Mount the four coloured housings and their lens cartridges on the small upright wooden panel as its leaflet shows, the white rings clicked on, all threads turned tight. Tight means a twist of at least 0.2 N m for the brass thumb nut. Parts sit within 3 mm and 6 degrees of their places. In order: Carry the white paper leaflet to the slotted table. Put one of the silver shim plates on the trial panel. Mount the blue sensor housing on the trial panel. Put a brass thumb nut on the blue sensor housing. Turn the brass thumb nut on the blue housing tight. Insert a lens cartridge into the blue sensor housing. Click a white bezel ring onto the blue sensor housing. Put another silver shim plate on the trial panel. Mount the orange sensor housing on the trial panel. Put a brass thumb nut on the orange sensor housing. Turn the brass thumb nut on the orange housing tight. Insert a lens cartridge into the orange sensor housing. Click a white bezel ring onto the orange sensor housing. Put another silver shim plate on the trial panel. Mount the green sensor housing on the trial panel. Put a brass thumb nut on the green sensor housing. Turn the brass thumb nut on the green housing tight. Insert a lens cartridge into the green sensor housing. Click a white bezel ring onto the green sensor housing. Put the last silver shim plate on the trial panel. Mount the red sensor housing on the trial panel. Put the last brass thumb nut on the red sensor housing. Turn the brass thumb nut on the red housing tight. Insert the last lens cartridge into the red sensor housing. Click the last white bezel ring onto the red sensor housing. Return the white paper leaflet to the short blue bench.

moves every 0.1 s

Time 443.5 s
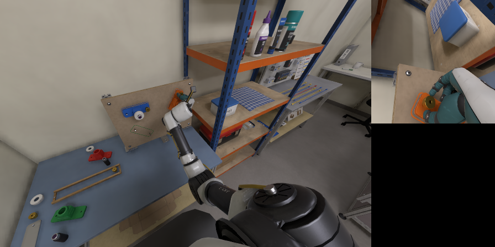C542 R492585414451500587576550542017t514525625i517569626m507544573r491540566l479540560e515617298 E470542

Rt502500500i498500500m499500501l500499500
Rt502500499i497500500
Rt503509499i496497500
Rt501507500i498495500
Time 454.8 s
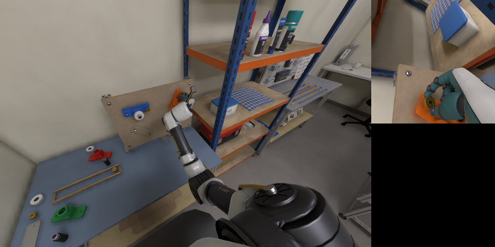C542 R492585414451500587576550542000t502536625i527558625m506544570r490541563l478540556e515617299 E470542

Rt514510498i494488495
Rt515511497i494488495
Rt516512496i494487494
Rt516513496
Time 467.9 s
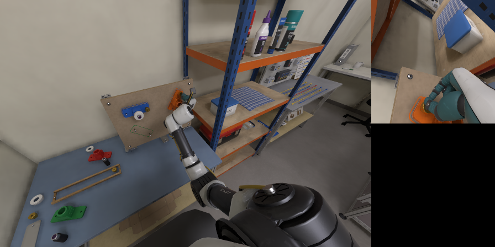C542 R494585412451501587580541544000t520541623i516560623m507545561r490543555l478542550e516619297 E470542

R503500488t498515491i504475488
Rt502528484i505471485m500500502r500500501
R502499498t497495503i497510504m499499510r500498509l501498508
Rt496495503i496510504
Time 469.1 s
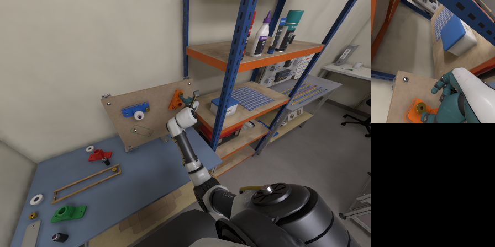C542 R498585406451501587580541544026t516519625i515576625m506543574r490540566l479539560e520622293 E470542

R508498482
R505498490
hold
R500499498
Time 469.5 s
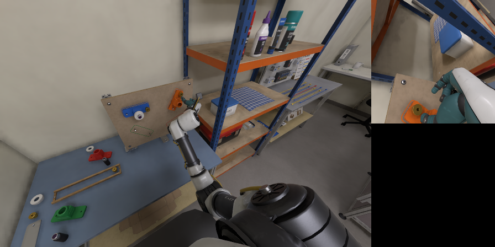C542 R500585403451501587580541544027t516518625i515576625m506543574r490540566l479539560e522623290 E470542

Rt500501500
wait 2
Rt499498500i500502501m500500502
R499498499t499491501i500511502m500500514
Rt499480501i503518501m499515536
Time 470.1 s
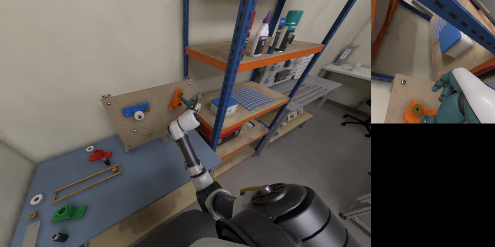C542 R500585403451501587580541544031t515516625i515581626m506542579r490540566l479539560e522624290 E470542

Rt500474499i507523499m498548546
Rt501479497i506517498m499559533
Ri506510498m502540513
Rm502522501
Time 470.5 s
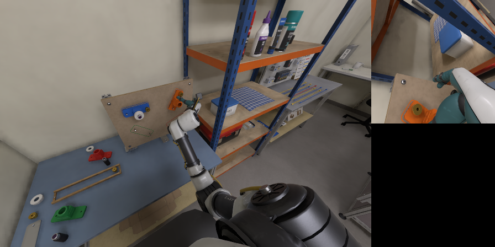C542 R500585403451501587580541544096t515489623i523605625m506599626r490540566l479539560e522623290 E470542

hold
hold
R505490488502499498500t500504501i500498501m500499500
R510481477504498496500t500516501i500488501m500488500
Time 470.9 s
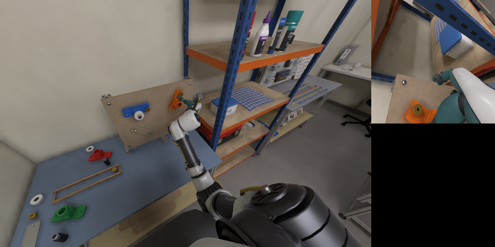C542 R501583400451500587580539545096t516491624i524604625m506605626r490540566l479539560e522624289 E470542

R512469471506496491500
R510462472507495487500t499512500i500489500m500489500
R508463477507495484500t499512500i500490500m500489500
R506472482505495483500t500515500i500489500m500489500
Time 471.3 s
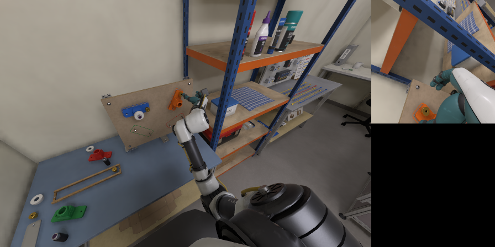C542 R505571391445502584582521553063t515509624i524587626m506588626r490540566l479539560e526625287 E470542

R504482488502496482500t500514500i500490500m500488500
R503489491501496481500t500509500i500490500m500488500
R502496494500497481500t500502500i500490500m500489500
R502501496499497481500t500502500i500495500m500494500
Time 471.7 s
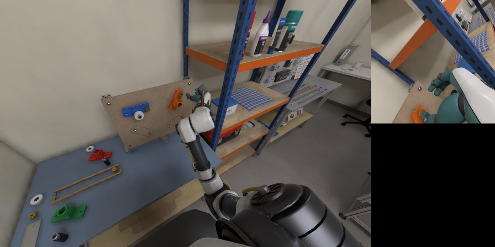C542 R507568388443516581582499557039t515520624i524574626m506574626r490540566l479539560e530625289 E470542

R501506499497497482500t500502499i500498499m500498499
R500508501496497483500t501512498i499494499m500495498r500501498l500500498
R500506501497498489500t500502500i500497500m500498500r500500499l500500499
R499502500t501506499i500495499m500495499r500500498l500500498
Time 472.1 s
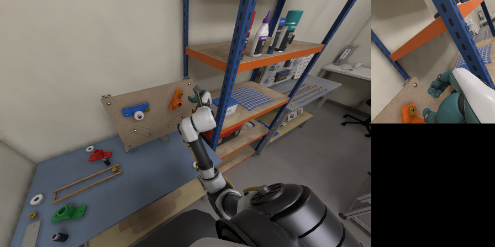C542 R507572388445530578578487561029t515526624i523570625m506570625r490540565l479539559e532625290 E470542

Rt499494501i501502500m500502501r500500501l500500501
hold
Ri500503501
Rt500498500 B500500502
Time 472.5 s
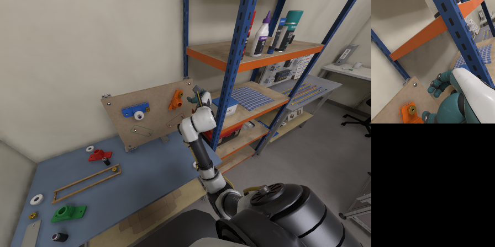C542 R507572388445530578578487561035t515522624i524572625m506572625r490540566l479539560e532625290 E470542

B500500509
B500500521
R499498499500500499500 B500500532
B500499543
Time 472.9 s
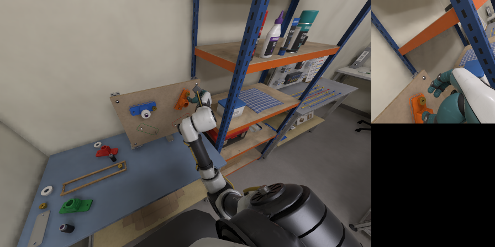C542 R507572388445530578578486561035t515521624i524572626m506572625r490540566l479539560e533625289 E470542

B500499552
R499499499 B500500562
B500500568
B500500573
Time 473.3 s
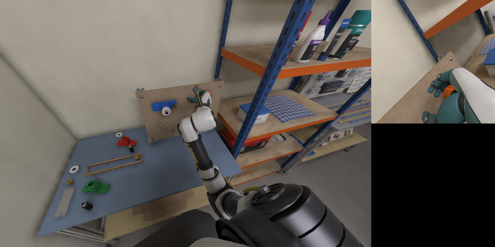C542 R507572388445530578578486561035t515521624i524572626m506572625r490540566l479539560e534625289 E470542

B500500578
B500499581
B500499582
B501500580
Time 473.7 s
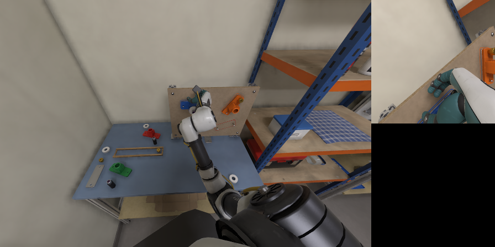C542 R507572388445530578578486560035t515521624i524572626m506572625r490540566l479539560e534625289 E470542

B501500577
B500499575
B500500569
B500500561
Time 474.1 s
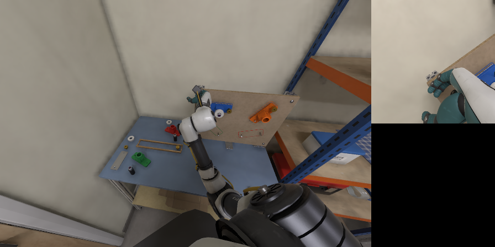C542 R507572388445530578578486560035t515521624i524572626m506572625r490540566l479539560e532625289 E470542

B500500553
B500500544
B500500533
B500500521
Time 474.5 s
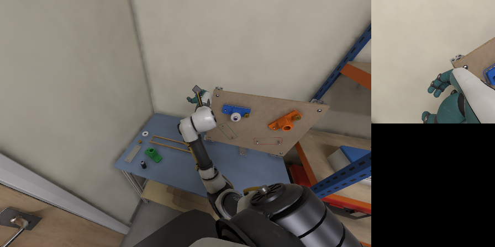C542 R507572388445530578578486560035t515521624i524572626m506572625r490540566l479539560e533625289 E470542

B500500510
hold
hold
R499506500498499493500 B500500500
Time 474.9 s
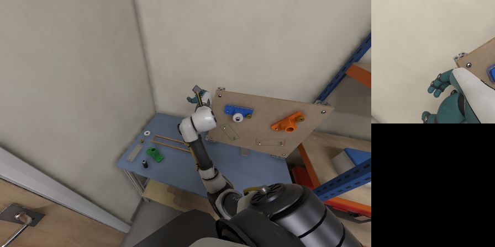C542 R507572388445530578578486561035t515521624i524572626m506572625r490540566l479539560e532625290 E470542

R499514503495498487500
R498521505493497483500
R498522506492497483500
R497525506491496483500
